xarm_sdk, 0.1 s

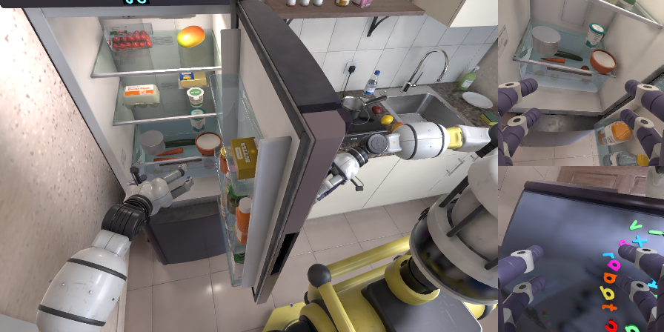R 480 19 177, -18 88 -44, -31 38 87, 129, tips 29 -78 235, 29 77 235, -29 77 235, -29 -78 235. L 711 530 188, 78 -34 -53, -19 -93 31, 150, tips 29 88 234, 29 -88 235, -29 -88 235, -29 88 235. Camera 35 468 1023, 59 -26 -76, -33 -94 6
right.set_servo_cartesian([479.6, 19.4, 177.3, 116.9, 11.7, -162.9])
right.set_gripper_position(545)
right.move_thumb(29.5, -77.6, 235.1)
right.move_index(29.5, 77.3, 235.0)
right.move_middle(-29.5, 77.4, 235.0)
right.move_ring(-29.5, -77.8, 235.0)
left.set_servo_cartesian([711.4, 530.4, 187.8, 149.6, -51.9, 13.1])
left.set_gripper_position(634)
left.move_thumb(29.5, 88.1, 234.3)
left.move_index(29.5, -87.9, 234.6)
left.move_middle(-29.5, -87.9, 234.6)
left.move_ring(-29.5, 87.8, 234.6)

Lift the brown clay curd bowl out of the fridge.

right.set_servo_cartesian([478.9, 27.4, 141.4, 110.3, 11.9, -166.2])
right.set_gripper_position(546)
right.move_thumb(29.5, -78.1, 235.3)
right.move_index(29.5, 77.8, 234.9)
right.move_middle(-29.5, 77.8, 234.9)
right.move_ring(-29.5, -78.2, 235.0)
left.set_servo_cartesian([744.4, 519.5, 171.2, 150.8, -58.0, 10.6])
left.set_gripper_position(632)
left.move_thumb(29.5, 88.2, 234.2)
left.move_index(29.5, -87.6, 234.1)
left.move_middle(-29.5, -87.6, 234.1)
left.move_ring(-29.5, 87.5, 234.1)
